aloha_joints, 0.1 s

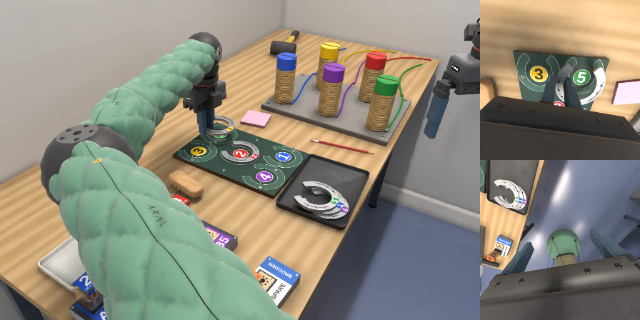R joints 96 41 -83 120 -81 97 -100, 636 -89 263, 0 0 -100, 0 -100 0, 110. L joints 81 32 -82 57 82 -88 66, 1027 324 58, 0 0 -100, 66 -75 0, 17. Torso joints 611. Camera 142 364 592, 80 -12 -59, -14 -99 1
[1.420, 0.554, -1.433, 0.986, 1.424, -1.539, 1.151, 0.15, 1.672, 0.714, -1.444, 2.097, -1.417, 1.698, -1.744, 1.00, 0.611]

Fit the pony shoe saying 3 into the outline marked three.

[1.409, 0.644, -1.419, 1.109, 1.423, -1.554, 1.191, 0.00, 1.671, 0.714, -1.444, 2.097, -1.417, 1.698, -1.744, 1.00, 0.612]
